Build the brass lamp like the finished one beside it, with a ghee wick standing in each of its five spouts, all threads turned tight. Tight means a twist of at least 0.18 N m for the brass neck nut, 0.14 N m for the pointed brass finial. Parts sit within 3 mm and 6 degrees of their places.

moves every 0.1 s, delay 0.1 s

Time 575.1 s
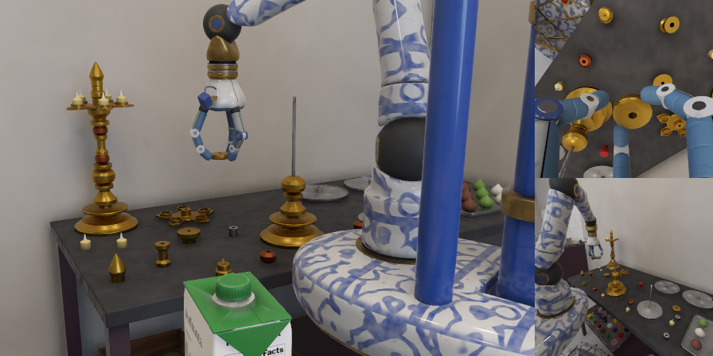C514 R478554532499600501432499574041t500474644i528513645m473512645e551466508

R522463530500497500500
R523463529500497499500
R525464528500496499500e511498494
R528466527501496500500e512499494
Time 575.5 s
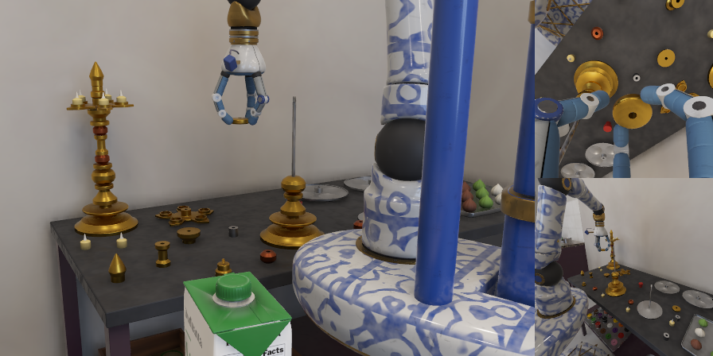C514 R489538545499600500429499570041t500474644i528513645m473512645e557464502

R534470525501497500500
R538473521500497499500
R540477518500497499500
R539481515501497500500e511498488
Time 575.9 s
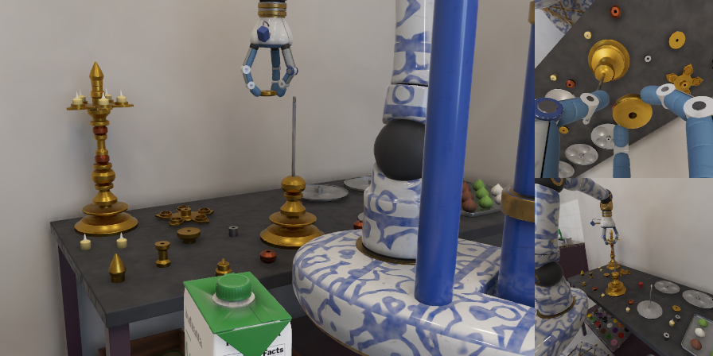C514 R504525555498600501425498566041t500474644i528513645m473512645e562463497

R532487510e512499493
R522491507500499499500e509500498
R510495504
R503498501
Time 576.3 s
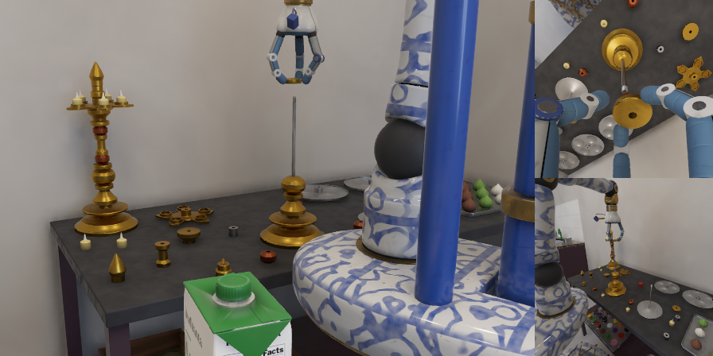C514 R516520559498600501423498564041t500474644i527513645m473512645e567462494

hold
R500500500500500500500
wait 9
R501506496501500500500
R503512492502500500500
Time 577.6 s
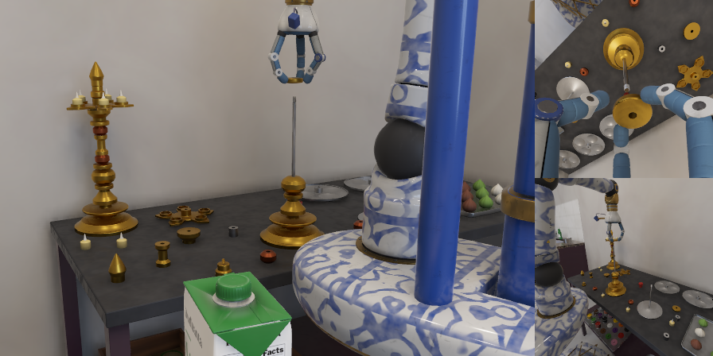C514 R516520559499600501423498564041t500474644i527513645m473512645e567462493

R503512493502500500500
R501510496
R500509499
R500509500
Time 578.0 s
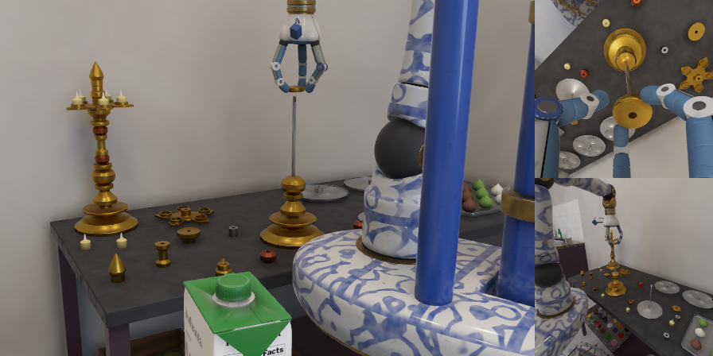C514 R517525556499600504423497564041t500474644i527513645m473512645e570462492

R500511500
R500514500501500501500
R501517500503500504500e514502498
R502519500506500508500e526505497
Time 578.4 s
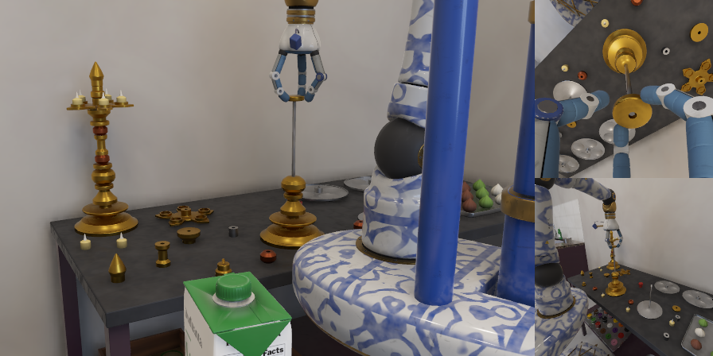C514 R517531556498600504423496564041t500474644i528513645m473512645e571462492

R502522499508500511500
R502525499509500512500
R502526499509500512500
R502527499508500512500
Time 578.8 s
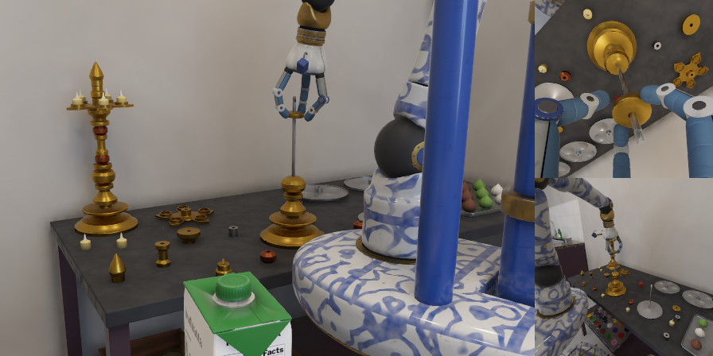C514 R517540556484598515425479562041t500474644i528512645m473511645e584465491

R502530499507500510500
R501534500505500507500e506502497
R501540500e492497503
R501543500501500501500e483494509
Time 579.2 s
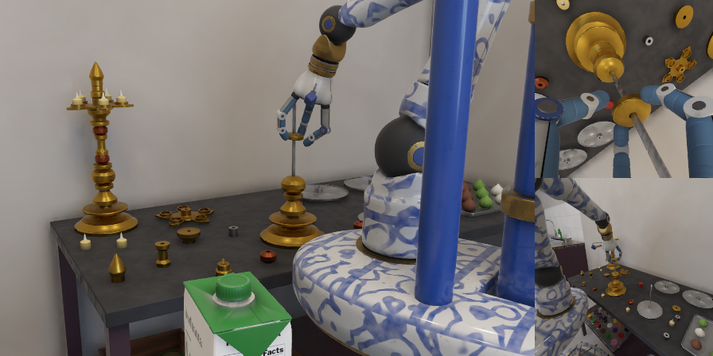C514 R517554556471592525429462559040t500474644i528512645m474511645e592468489

R500536501e481494510
R500527500
R501518500
R501512500
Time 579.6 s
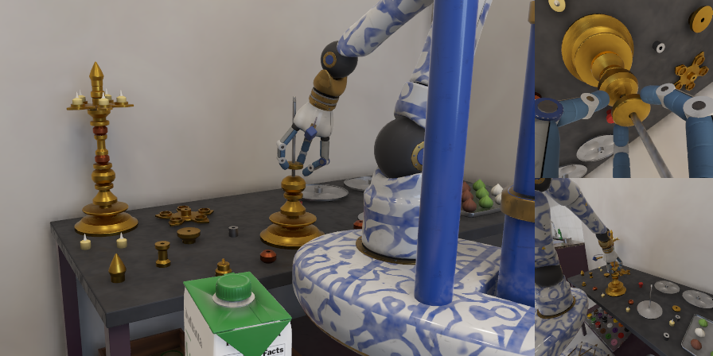C514 R517569556470592525429461559040t500474644i528512645m474511645e584466493

R501507501t500497501i495500499m504501499
Rt500492502i500504501m498505501
R500500500t500489502i504506501m494507502
Ri504506501m493507502
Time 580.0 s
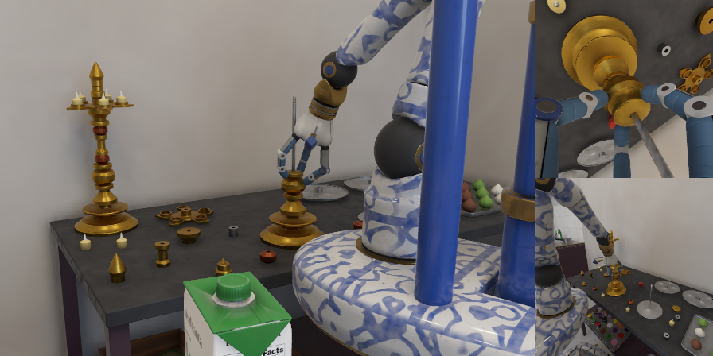C514 R517573556470592525429461559044t500471645i529513646m474512645e582466495

Ri504504500
R500500500i502502500m498502500
hold
hold
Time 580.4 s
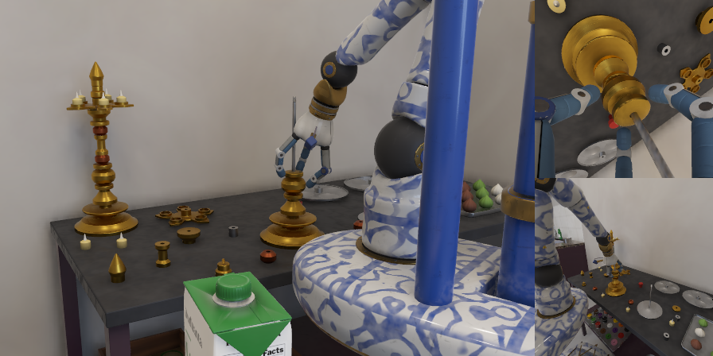C514 R517573556470592525429461559059t500463647i533519647m468519647e582466495

hold
R507496495
R515492489500501500500t500503500i498498500m503498500
R526487483499505499500t500505500i496497500m504497500
R534483481497510497500t500504500
